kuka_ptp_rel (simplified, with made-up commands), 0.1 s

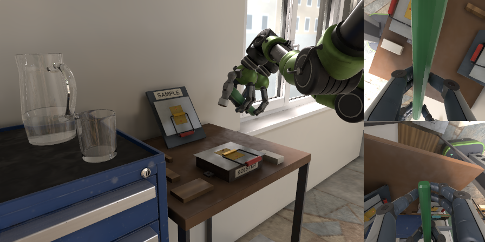R joints 34 7 111 38 -91 165, 488 -358 115, 0 41 -91, -100 1 0, 16, tips 0 -17 143, 12 17 146, -12 16 145. L joints -56 42 65 -39 -89 -136, 498 -245 144, 0 23 -97, 100 -2 0, 0, tips 0 -5 141, 12 4 143, -12 -3 143. Torso joints 638. Base. Camera 206 616 360, 50 -82 -28, -85 -52 -2

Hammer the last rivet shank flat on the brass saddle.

R: PTP_REL {A1 0.06, A2 0.04, A3 -0.12, A4 0.05, A5 0.01, A6 -0.06}
R: GRIP(0.9)
L: PTP_REL {A1 -0.06, A2 0.10, A3 -0.24, A4 -0.18, A5 0.05, A6 0.06}
